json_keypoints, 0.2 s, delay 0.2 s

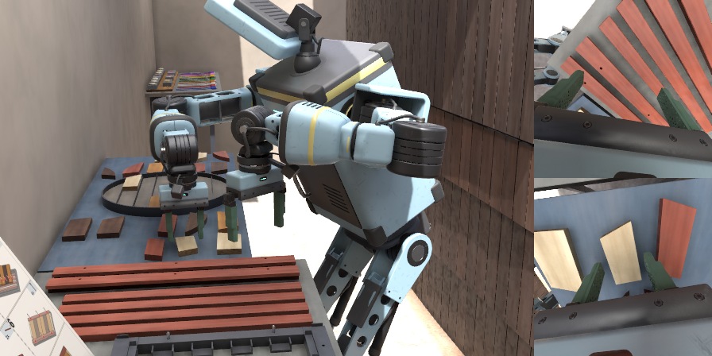R 471 50 35, 0 0 -100, 97 -24 0, 60. L 417 333 132, 0 0 -100, 97 25 0, 110. Base. Camera 946 1463 583, -42 -86 -27, -90 45 -2
{"right": {"points": [471.2, 50.1, 155.2, 432.3, 59.5, 35.3, 509.5, 40.2, 35.2]}, "left": {"points": [417.2, 332.8, 252.5, 480.1, 349.4, 132.5, 354.4, 316.2, 132.4]}, "base": [0.0, 0.0, 0.000]}

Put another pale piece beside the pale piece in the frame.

{"right": {"points": [471.0, 48.9, 141.8, 432.2, 58.4, 21.8, 509.4, 39.0, 21.7]}}
